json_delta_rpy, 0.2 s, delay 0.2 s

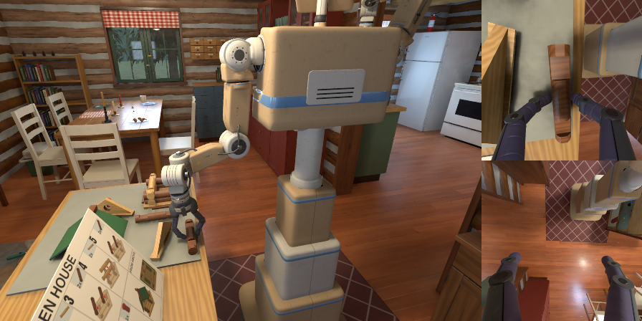R 284 -377 544, 0 0 -100, 0 100 0, 126, tips 0 -74 146, 0 74 147. L -93 478 32, 1 -12 -99, 1 -99 12, 30, tips 0 24 146, 0 -23 147. Base. Camera -862 482 635, 89 -22 -40, -24 -97 -1

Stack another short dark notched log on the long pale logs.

{"left": {"grip": 0.08, "thumb": {"thumb_x": 0.0, "thumb_y": -9.4, "thumb_z": -4.6}, "index": {"index_x": 0.0, "index_y": 15.4, "index_z": -7.6}}}
